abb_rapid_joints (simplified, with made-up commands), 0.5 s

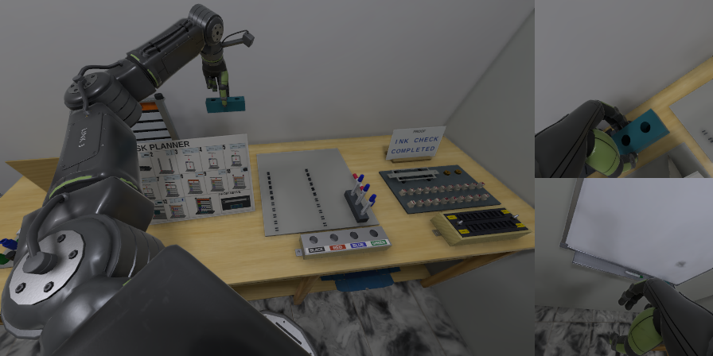R joints 94 70 -61 67 41 -104 56, 458 -657 415, -1 -1 -100, 23 -97 1, 46, tips 15 16 124, 24 77 126, 7 77 126, -10 40 66, -22 39 60. L joints 102 63 -86 66 70 -90 44, 535 526 346, -18 -13 -97, -70 -67 22, 36, tips 15 -21 124, 23 -72 125, 6 -72 125, -10 -43 56, -22 -42 51. Torso joints 467. Base. Head 34 48. Camera 90 43 654, 55 38 -74, 56 -83 0
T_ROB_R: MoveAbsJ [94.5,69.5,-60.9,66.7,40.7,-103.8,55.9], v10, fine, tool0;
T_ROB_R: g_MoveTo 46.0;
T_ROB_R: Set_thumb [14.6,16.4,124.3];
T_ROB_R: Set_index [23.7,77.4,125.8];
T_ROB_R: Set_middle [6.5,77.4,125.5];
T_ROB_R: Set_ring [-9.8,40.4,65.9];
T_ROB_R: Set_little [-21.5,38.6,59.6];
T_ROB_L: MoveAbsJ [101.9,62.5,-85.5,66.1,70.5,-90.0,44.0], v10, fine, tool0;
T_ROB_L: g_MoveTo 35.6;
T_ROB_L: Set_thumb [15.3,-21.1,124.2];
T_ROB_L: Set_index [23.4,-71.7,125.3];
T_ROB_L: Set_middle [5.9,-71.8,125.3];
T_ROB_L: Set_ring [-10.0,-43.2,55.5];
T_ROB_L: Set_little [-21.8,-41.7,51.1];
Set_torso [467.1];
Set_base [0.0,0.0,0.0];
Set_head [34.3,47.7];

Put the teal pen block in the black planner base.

T_ROB_R: MoveAbsJ [94.4,69.4,-60.9,66.6,40.7,-103.8,55.9], v400, fine, tool0;
T_ROB_R: Set_thumb [14.8,16.6,124.3];
T_ROB_R: Set_middle [6.3,77.1,125.6];
T_ROB_R: Set_little [-21.4,38.6,59.7];
T_ROB_L: MoveAbsJ [101.9,62.4,-85.5,66.0,70.5,-90.0,44.0], v300, fine, tool0;
T_ROB_L: g_MoveTo 20.6;
T_ROB_L: Set_thumb [17.3,-42.2,119.1];
T_ROB_L: Set_index [22.3,-60.4,123.3];
T_ROB_L: Set_middle [6.3,-60.6,122.1];
T_ROB_L: Set_ring [-10.1,-43.5,55.2];
T_ROB_L: Set_little [-21.4,-41.6,51.1];
Set_base [-95.4,123.9,-2.0];
